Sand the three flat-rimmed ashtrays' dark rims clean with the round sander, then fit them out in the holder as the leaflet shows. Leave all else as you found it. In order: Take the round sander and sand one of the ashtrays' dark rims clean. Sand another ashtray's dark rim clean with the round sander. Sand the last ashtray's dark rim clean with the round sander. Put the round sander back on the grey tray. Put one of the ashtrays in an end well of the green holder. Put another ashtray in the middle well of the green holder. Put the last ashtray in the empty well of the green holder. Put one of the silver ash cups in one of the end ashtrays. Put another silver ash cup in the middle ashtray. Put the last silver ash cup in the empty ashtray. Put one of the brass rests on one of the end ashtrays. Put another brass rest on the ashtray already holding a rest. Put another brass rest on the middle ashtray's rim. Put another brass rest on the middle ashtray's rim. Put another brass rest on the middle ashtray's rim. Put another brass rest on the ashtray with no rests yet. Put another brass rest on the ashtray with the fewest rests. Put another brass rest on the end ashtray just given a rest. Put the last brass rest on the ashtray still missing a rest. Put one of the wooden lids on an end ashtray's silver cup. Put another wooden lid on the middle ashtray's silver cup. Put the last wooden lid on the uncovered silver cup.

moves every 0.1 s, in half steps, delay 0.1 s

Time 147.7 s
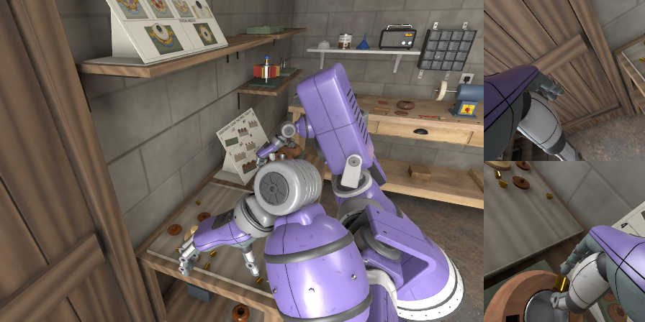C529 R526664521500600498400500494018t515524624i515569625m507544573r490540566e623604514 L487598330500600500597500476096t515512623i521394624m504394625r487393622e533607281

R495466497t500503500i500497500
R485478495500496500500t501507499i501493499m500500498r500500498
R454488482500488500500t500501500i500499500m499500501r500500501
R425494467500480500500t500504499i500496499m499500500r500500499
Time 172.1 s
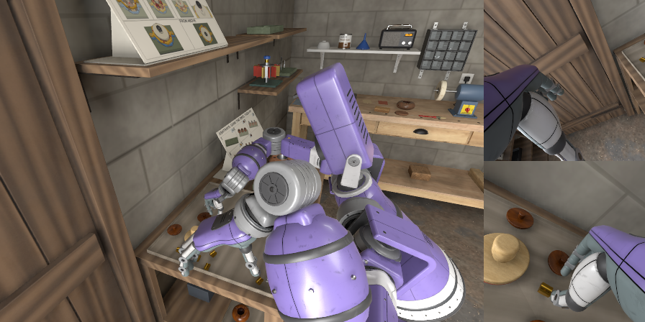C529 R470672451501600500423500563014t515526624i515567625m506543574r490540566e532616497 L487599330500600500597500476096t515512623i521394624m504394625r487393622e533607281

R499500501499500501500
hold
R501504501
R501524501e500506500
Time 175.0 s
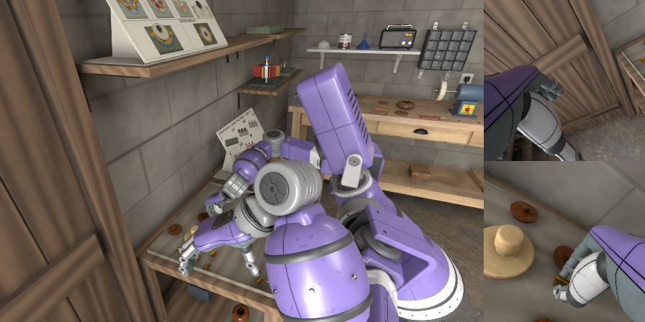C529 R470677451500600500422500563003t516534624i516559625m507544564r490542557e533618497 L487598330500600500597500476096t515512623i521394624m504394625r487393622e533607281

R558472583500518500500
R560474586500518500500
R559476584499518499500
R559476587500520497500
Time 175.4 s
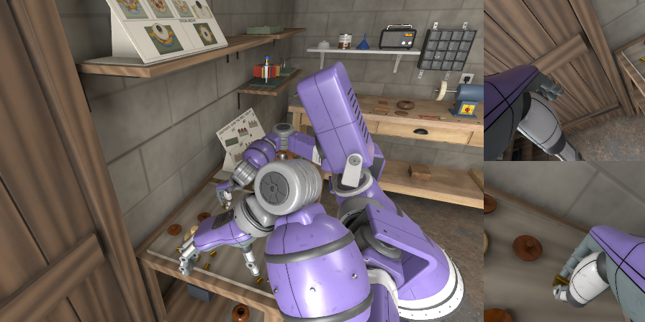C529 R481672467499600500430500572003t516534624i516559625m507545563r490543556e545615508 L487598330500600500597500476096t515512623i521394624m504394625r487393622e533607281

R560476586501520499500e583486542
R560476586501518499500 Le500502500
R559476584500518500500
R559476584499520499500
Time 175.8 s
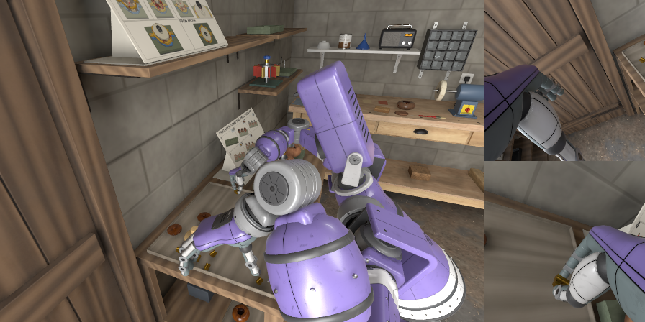C529 R494666485499600500441500581003t516534624i516559625m507545563r490543556e564614518 L487598330500600500597500476096t515512623i521394624m504394625r487393622e533607281

R559474587501520499500
R560476586501518499500
R559476584500518500500
R560476586500520500500
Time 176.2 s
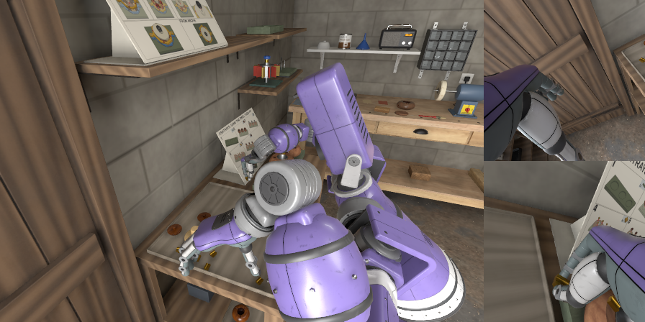C529 R507661503500600500453500588003t516534624i516559625m507545563r490543556e583615522 L487598330500600500597500476096t515512623i521394624m504394625r487393622e533607281

R560478586501520499500
R559480587501518499500
R559490587500518500500
R562500587500520500500
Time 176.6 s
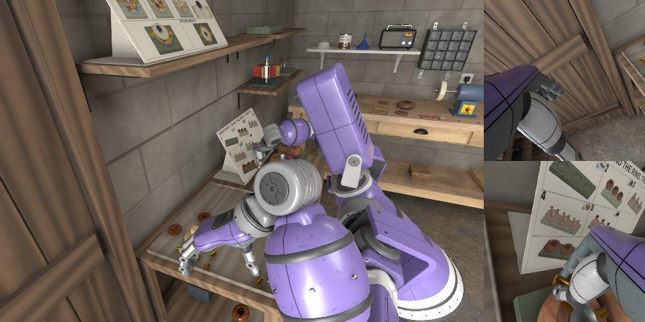C529 R519657522500600500465500594003t516534624i516559625m507545563r490543556e600617522 L487598330500600500597500476096t515512623i521394624m504394625r487393622e533607281

R563504589501520499500e560516486
R563506589501520499500e552518486 Le493504501
R561506590500520500500
R556506584501518501500
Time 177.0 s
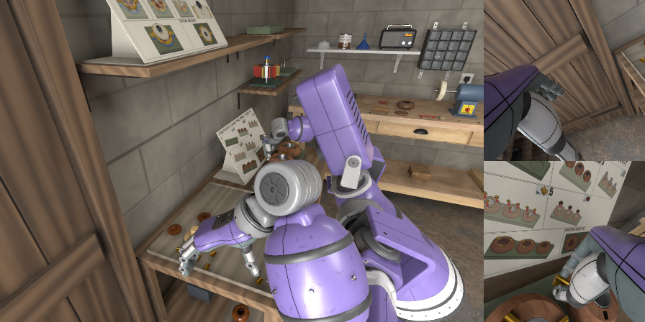C529 R533657540500600500479501598003t516534624i516559625m507545563r490543556e613620519 L487598330500600500597500476096t515512623i521394624m504394625r487393622e532608282

R545510562501514499500
R528506537501510499500
R513508521
R505508509t500509497m500501499r500501500
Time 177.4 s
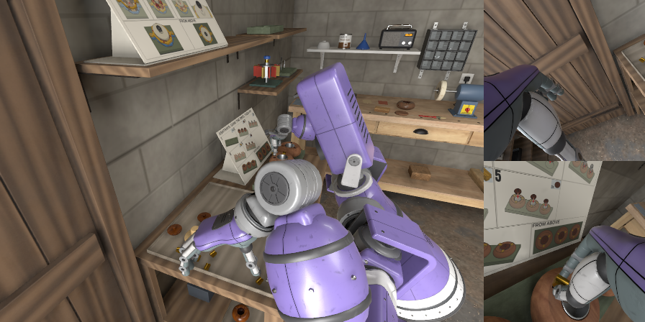C529 R542659554500600499489501599003t516534624i516559625m507545563r490543556e619621517 L487598330500600500597500476096t515512623i521394624m504394625r487393622e532608282

hold
hold
hold
R499508499504504502500
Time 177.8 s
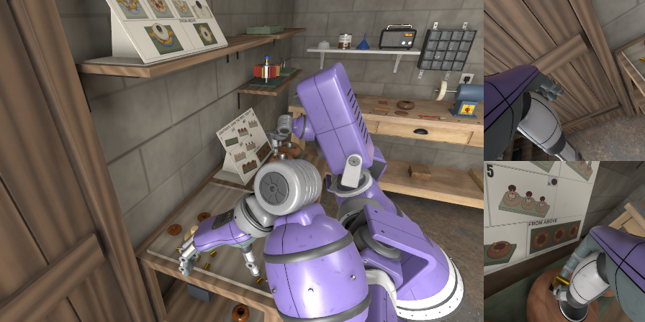C529 R543660555500600500490500599004t515534623i516559625m507545562r490543556e619622517 L487598330500600500597500476096t515512623i521394624m504394625r487393622e532608282

R500516497507508502500
R500518497
R500512500
R500508500
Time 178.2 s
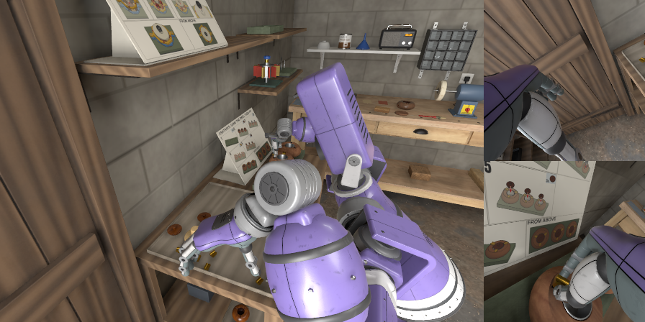C529 R543662555500600503494497600004t515534623i516559625m507546562r490543556e619622517 L487598330500600500597500476096t515512623i521394624m504394625r487393622e532608282

R500506500
hold
hold
hold
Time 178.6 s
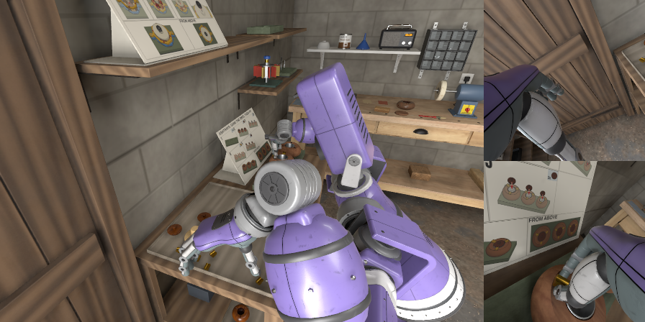C529 R543664555500600503493497600004t515534623i516559625m507546562r490543556e620622517 L487598330500600500597500476096t515512623i521394624m504394625r487393622e532608282

Rt500505499i501495498
Rt499500500i500499500
Rt500499500i500501500
Rt500498500i500502500
Rt501498500i500502500
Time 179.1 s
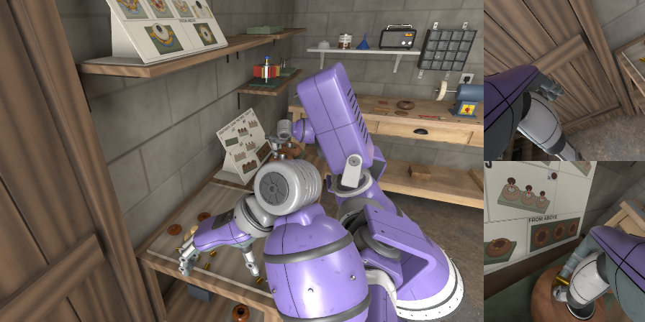C529 R543663555500600503493497600006t514533624i516561625m507546562r490543556e620622517 L487598330500600500597500476096t515512623i521394624m504394625r487393622e532608282

Rt500497500i499503500
Rt500496500
Rt500497500i500502500
hold
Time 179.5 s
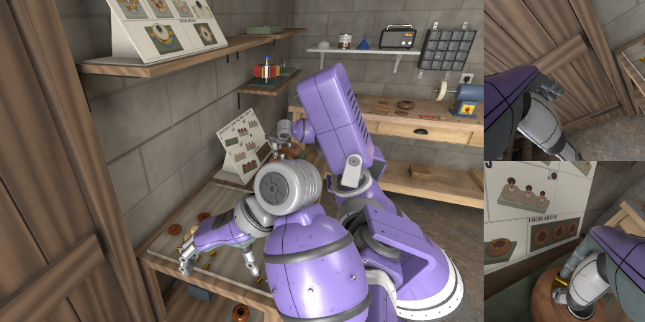C529 R543663555500600503493497600010t515530624i515564625m507546562r490543556e620622517 L487598330500600500597500476096t515512623i521394624m504394625r487393622e532608282

hold
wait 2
R500486500
R499472499
R495472494500498500500i499501500m500499504r500498504
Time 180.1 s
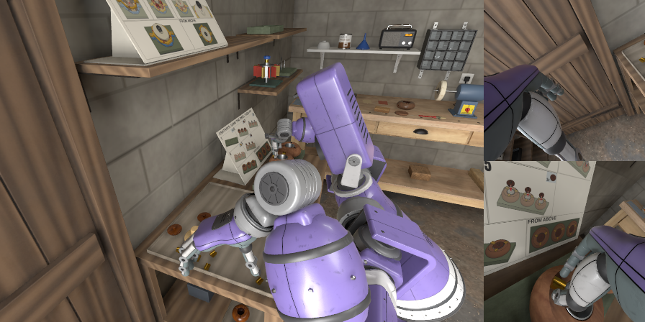C529 R543662555500600503494497600012t515529624i516565625m507546562r490543556e620621517 L487598330500600500597500476096t515512623i521394624m504394625r487393622e532608282

R488480484500496500500t500497501i499504500m500499506r500497506
R467488457500486500500t500495501i499505500m500497506r500497507
R445492429500478500500i500504500m499499506r500499505
R433496413499474499500m499501504r500500504
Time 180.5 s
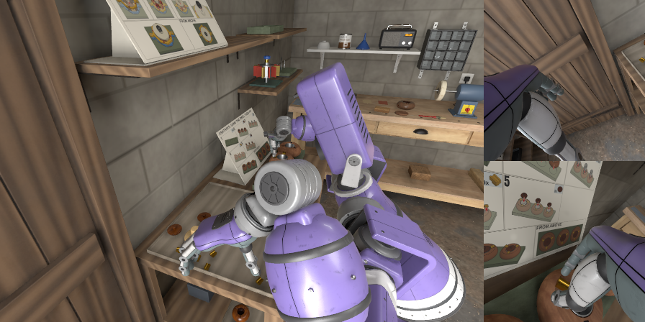C529 R538658549499600503487497599016t515526624i515569625m507543568r490540562e618621518 L487598330500600500597500476096t515512623i521394624m504394625r487393622e532608282

R433498410499474499500m500501504
R434500411497474500500r500500502
R433500413499472501500m500500502
R430502410500472500500m500500502
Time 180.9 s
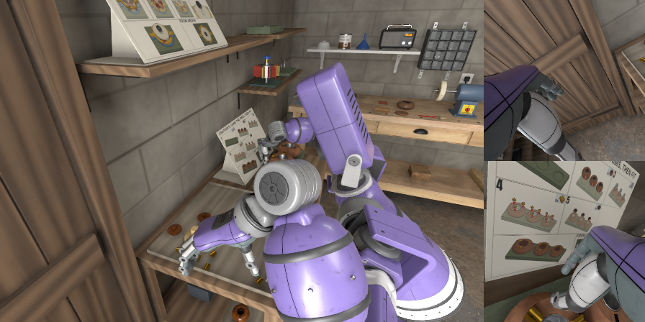C529 R524657530499600502468498595018t515524625i515570625m507544573r490540566e608618521 L487598330500600500597500476096t515512623i521394624m504394625r487393622e532608282

R432506408499472499500
R431508411497474500500e425484506 Le501500501
R431510411499474501500e421480501
R433508413499474501500
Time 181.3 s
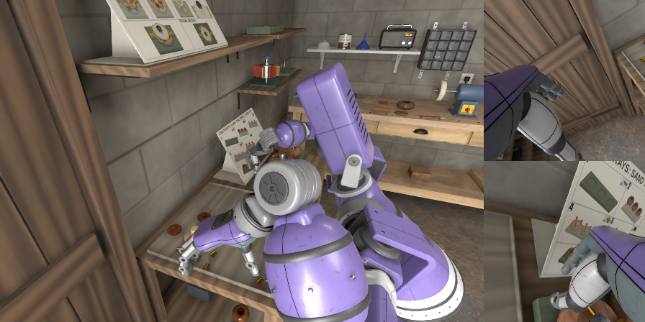C529 R509659511499600502450498587019t515524625i515570625m507544574r490540566e592616523 L487599330500600500597500476096t515512623i521394624m504394625r487393622e532608282

R433510410499472499500
R431510411500472500500
R431510411499472501500
R433510410499472501500e414490475
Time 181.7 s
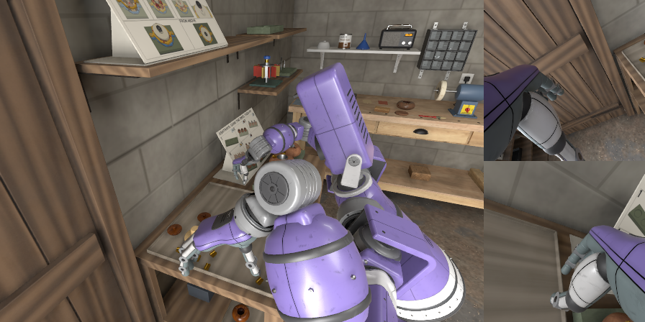C529 R495661492499600502434498575019t515524625i515570625m507544574r490540566e573613521 L487598330500600500597500476096t515512623i521394624m504394625r487393622e532607282

R432508408499472501500e414488467
R431508411500474500500e416492463
R431510411500474500500e417496458
R434510411499472501500 Le507498496
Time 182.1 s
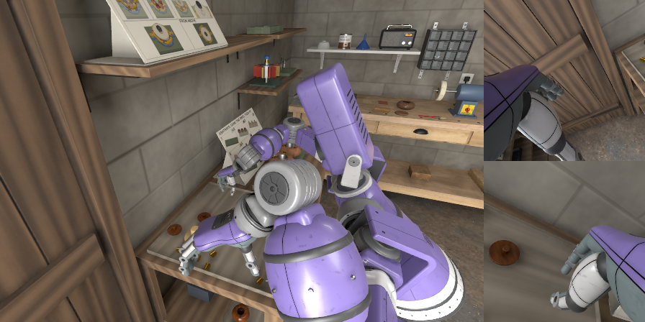C529 R482662475499600501422499562019t515524625i515570625m507544574r490540566e555611514 L487598330500600500597500476096t515512623i521394624m504394625r487393622e532608282

R433510410499472501500
R431508411499472501500
R431512411500474500500
R431510411500474500500
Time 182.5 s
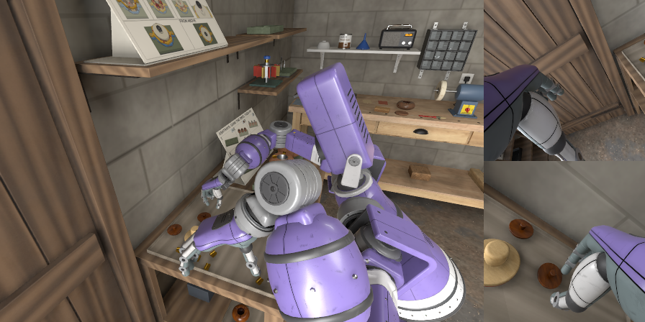C529 R468665456500600500411499546019t515524625i515570625m507544574r490540566e539611503 L487598330500600500597500476096t515512623i521394624m504394625r487393622e533607281

R434510411499474501500
R433508410499472501500e445504429
R433512413499472501500
R435518418499474501500
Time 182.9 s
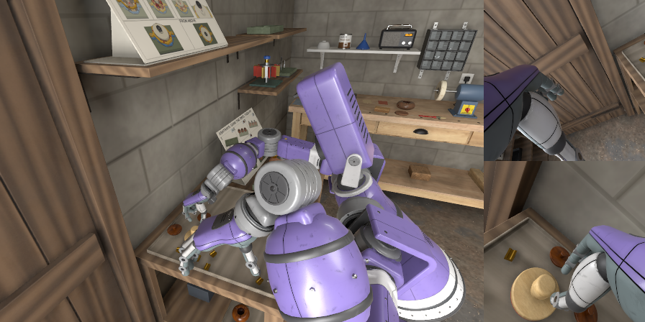C529 R452667435500600500403500525019t515524625i515570625m507544574r490540566e526613489 L487598330500600500597500476096t515512623i521394624m504394625r487393622e533607281

R442528426499478501500
R454524442500482503500
R466520458500486503500
R481510479
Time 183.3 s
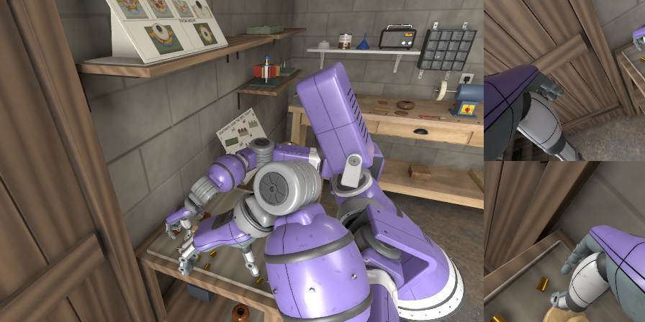C529 R441672420500600500400500510019t515524625i515570625m507544574r490540566e518617474 L487599330500600500597500476096t515512623i521394624m504394625r487393622e533607281

hold
hold
R501500501500500500500
hold
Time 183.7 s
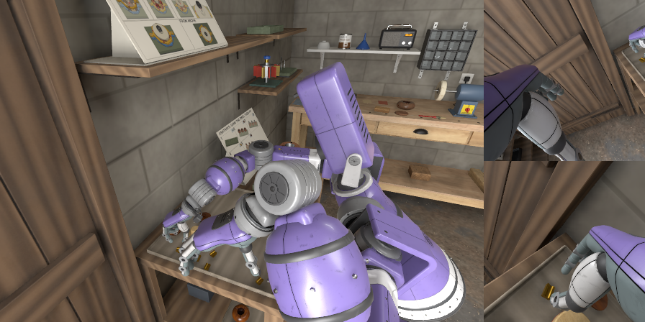C529 R439673418500600500400500508019t515524625i515570625m507544574r490540566e517619471 L487598330500600500597500476096t515512623i521394624m504394625r487393622e533607281

R499504501
R499522501e499504499
R500542500
R500544500
R500536500t500502500i500497500
